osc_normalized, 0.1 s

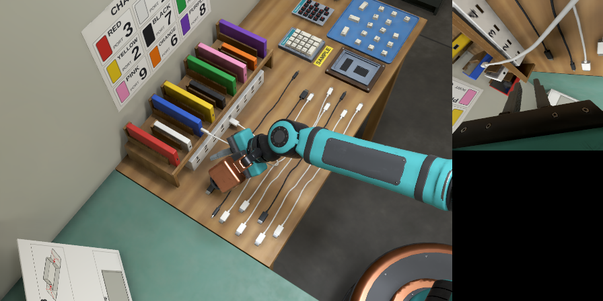R 749 32 117, 71 35 -61, -70 43 -57, 25. Camera 380 472 1199, 30 -39 -87, -86 -51 -6

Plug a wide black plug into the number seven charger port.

[-0.002, 0.010, -0.019, 0.043, 0.074, 0.056, 0.55]
